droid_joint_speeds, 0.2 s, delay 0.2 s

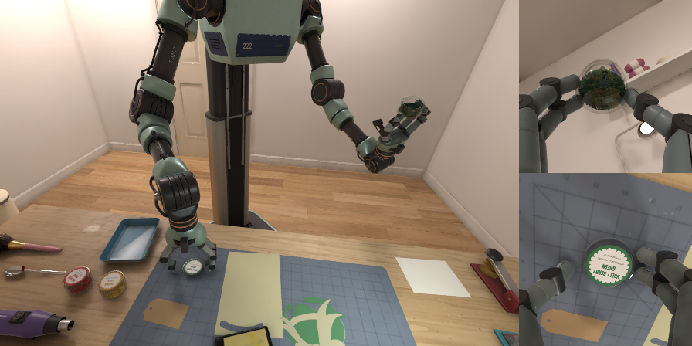R joints 4 30 75 31 -80 -69, 422 -455 19, 0 1 -100, 48 88 1, 63, tips 0 -41 145, 12 39 146, -12 39 146. L joints 31 -5 33 150 -93 -85, 606 73 379, 31 -46 83, -34 -87 -35, 41, tips 0 27 144, 12 -33 147, -12 -30 146. Torso joints 818. Camera 828 -587 542, -66 55 -51, 62 78 4

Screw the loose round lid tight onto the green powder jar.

[0.00, 0.00, 0.00, 0.00, 0.00, 0.00, 0.69, 0.000, 0.062, -0.010, 0.000, -0.050, -0.008, 0.000, -0.050, -0.008, 0.00, 0.00, 0.00, 0.00, 0.00, 0.00, 0.79, 0.000, 0.000, 0.000, 0.000, 0.000, 0.000, 0.000, 0.000, 0.000, 0.000]
